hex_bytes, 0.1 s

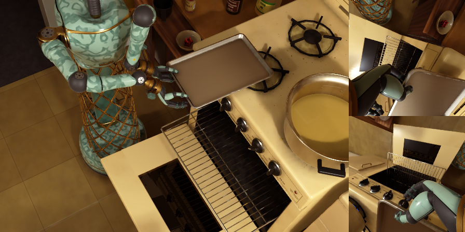R 102 1389 895, 100 0 -5, -1 100 -6, 38, tips 13 14 104, 17 65 105, 4 64 105. L 71 1391 1029, 99 -2 13, -2 -100 0, 0, tips 13 -38 101, 16 -48 104, 1 -48 104. Camera 2097, 4 86 51, 100 -4 0

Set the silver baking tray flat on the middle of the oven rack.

7FC8058627FD7C98458927FF8158008007EC8008007F4800800800800800800800FFF800800800800800800800800800
